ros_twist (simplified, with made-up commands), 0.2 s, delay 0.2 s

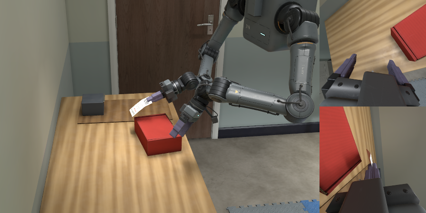R 547 -106 162, 93 -5 -38, 38 -1 93, 0. L 523 225 157, 58 0 -82, -58 -70 -41, 93. Base. Camera 1010 1579 948, -26 -87 -42, -96 29 1

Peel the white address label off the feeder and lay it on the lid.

right_twist: {linear: {x: -0.082, y: 0.203, z: -0.024}, angular: {x: 0.00, y: 0.00, z: 0.08}}
right_gripper: {position: 0.000}
left_twist: {linear: {x: 0.000, y: 0.000, z: 0.000}, angular: {x: 0.00, y: 0.00, z: 0.00}}
left_gripper: {position: 0.093}
cmd_vel: {linear: {x: 0.000, y: 0.000}, angular: {z: 0.00}}
